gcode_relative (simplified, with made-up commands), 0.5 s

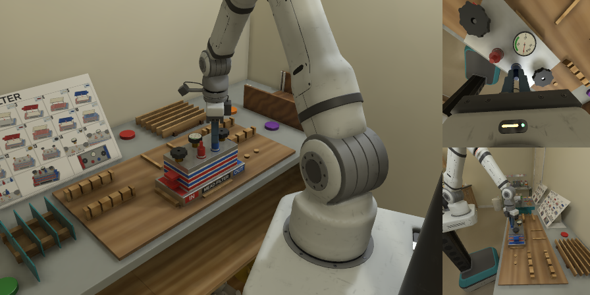R 422 -330 163, 0 0 -100, 37 -93 0, 10. Base. Camera 55 580 703, 31 -81 -50, -93 -36 1

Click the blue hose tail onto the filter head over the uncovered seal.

G91 G1 X0.3 Y-0.1 Z5.1 A0.0 B0.0 C0.0 S22.6
